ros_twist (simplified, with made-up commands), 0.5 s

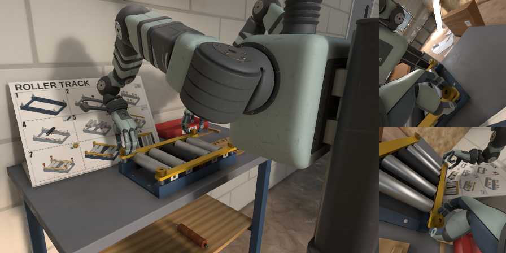R 474 -154 73, -1 0 -100, 39 92 0, 37, tips 12 15 104, 20 64 106, 5 64 105, -9 34 55. L 477 142 75, -1 0 -100, 100 -2 -1, 37, tips 12 -15 105, 20 -64 106, 6 -63 106, -8 -34 55. Base. Camera -173 524 375, 67 -68 -29, -71 -71 2

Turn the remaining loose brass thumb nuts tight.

right_twist: {linear: {x: 0.001, y: -0.002, z: -0.001}, angular: {x: 0.01, y: -0.01, z: 2.13}}
right_gripper: {position: 0.037}
right_thumb: {thumb_x: 0.000, thumb_y: 0.000, thumb_z: 0.000}
right_index: {index_x: 0.000, index_y: 0.000, index_z: 0.000}
right_middle: {middle_x: 0.000, middle_y: 0.000, middle_z: 0.000}
right_ring: {ring_x: 0.000, ring_y: 0.000, ring_z: 0.000}
left_twist: {linear: {x: 0.001, y: 0.000, z: -0.001}, angular: {x: 0.01, y: 0.00, z: 0.26}}
left_gripper: {position: 0.037}
left_thumb: {thumb_x: 0.000, thumb_y: 0.000, thumb_z: 0.000}
left_index: {index_x: 0.000, index_y: 0.000, index_z: 0.000}
left_middle: {middle_x: 0.000, middle_y: 0.000, middle_z: 0.000}
left_ring: {ring_x: 0.000, ring_y: 0.000, ring_z: 0.000}
cmd_vel: {linear: {x: 0.000, y: 0.000}, angular: {z: 0.000}}
